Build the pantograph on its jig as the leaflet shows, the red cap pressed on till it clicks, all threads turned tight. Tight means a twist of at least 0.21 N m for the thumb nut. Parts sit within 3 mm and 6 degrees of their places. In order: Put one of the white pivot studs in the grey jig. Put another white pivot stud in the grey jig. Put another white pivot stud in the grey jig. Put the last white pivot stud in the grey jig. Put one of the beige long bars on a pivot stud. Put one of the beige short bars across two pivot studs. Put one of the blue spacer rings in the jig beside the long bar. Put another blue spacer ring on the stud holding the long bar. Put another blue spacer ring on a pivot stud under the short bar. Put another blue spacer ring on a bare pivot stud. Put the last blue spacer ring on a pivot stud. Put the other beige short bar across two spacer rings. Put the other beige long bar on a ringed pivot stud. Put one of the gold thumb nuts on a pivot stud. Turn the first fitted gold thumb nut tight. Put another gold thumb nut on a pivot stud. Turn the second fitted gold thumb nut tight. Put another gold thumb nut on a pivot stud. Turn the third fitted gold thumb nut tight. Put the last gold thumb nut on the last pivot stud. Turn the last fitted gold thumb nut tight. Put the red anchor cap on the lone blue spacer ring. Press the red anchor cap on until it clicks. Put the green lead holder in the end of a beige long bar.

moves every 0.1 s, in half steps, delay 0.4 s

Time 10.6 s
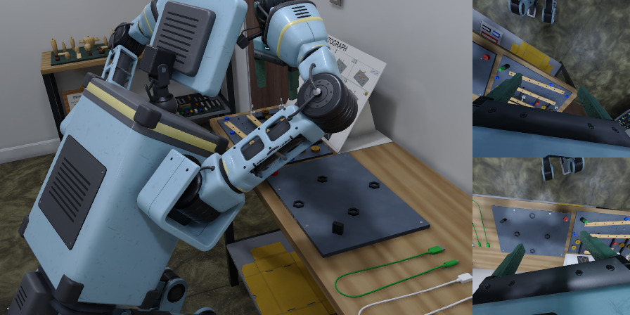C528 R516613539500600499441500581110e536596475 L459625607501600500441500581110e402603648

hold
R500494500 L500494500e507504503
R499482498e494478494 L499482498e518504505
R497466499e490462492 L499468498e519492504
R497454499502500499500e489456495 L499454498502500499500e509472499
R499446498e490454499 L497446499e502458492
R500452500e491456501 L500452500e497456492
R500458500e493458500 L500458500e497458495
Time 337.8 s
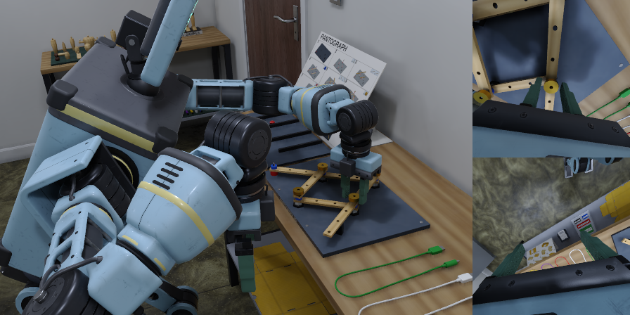C528 R493630401499600499502501600110e442608355 L558672504501600499579498438036e512626567

L499500498500392500500
L499500498500392500500e499506498
L500502500498392501500
L501500502500392500500
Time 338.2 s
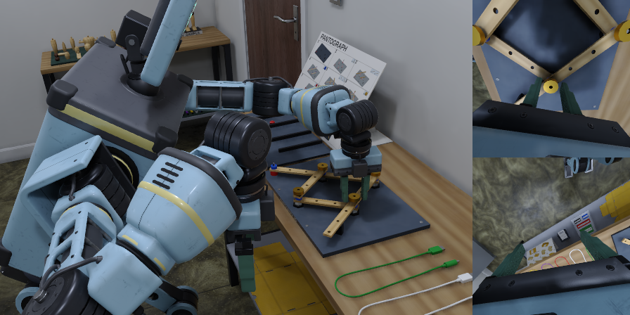C528 R493630401499600499502501600110e442608355 L558672504502600499599499515036e512627567

L500500500500392500500
L499500498499390498500e499506498
L498500501500390500500
L499500503500392500500
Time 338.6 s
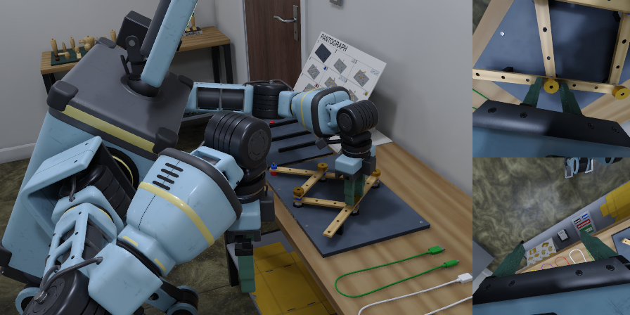C528 R493630401499600499502501600110e442608355 L558672504501600499557500582036e512629566

L500502500500392500500
L502500499500392500500
L500500500500392500500e498508497
L500500500499392498500
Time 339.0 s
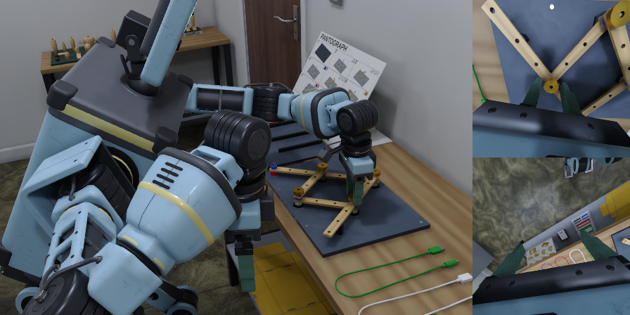C528 R493630401499600499502501600110e442608355 L557672504501600500479501598036e511631565

L500500500499406498464
L499500498500482500500
L499500498500562500500
L500498500500602500500e504482507
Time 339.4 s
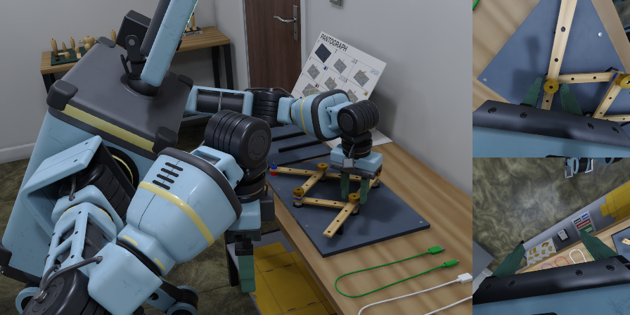C528 R494630401499600499502501600110e442608355 L558672504500600500414501552036e511634564

L500498500500610500500
L500498500500608500500
L500498500500608500500
L500498500500610500500
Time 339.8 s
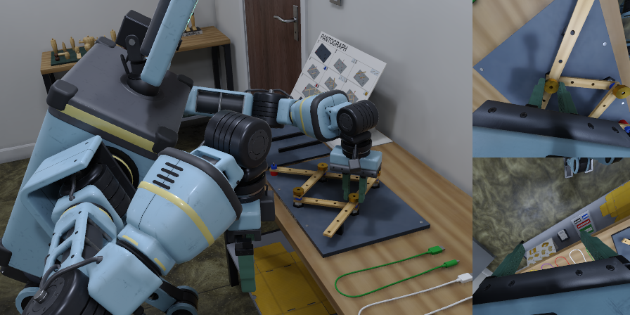C528 R494630401499600499502501600110e442608355 L557672504501600499416501555025e510635564

L500498500500610500500e503484505
L500498500500608500500
L500498500500608500500
L500498500502608499500
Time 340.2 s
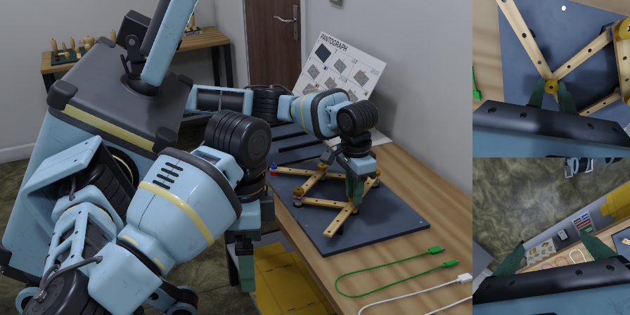C528 R494630401499600499502501600110e442608355 L557672504501600499483501599025e511633565

L500498500502610499500e502486503
L500498500500610500500
L500498500500608500500
L500498500500608500500
